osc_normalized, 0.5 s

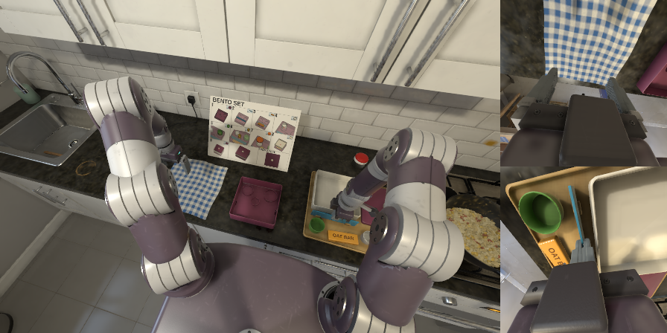R 403 -238 49, 1 -1 -100, 100 -4 1, 2. L 393 426 168, 0 0 -100, 0 -100 0, 94. Base. Camera 11 20 828, 57 15 -81, 25 -97 0

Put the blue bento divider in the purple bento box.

[-0.017, 0.214, 0.343, 0.000, 0.000, 0.000, 1.00, 0.003, -0.003, 0.000, 0.000, 0.000, 0.000, -1.00, 0.000, 0.000, 0.000]
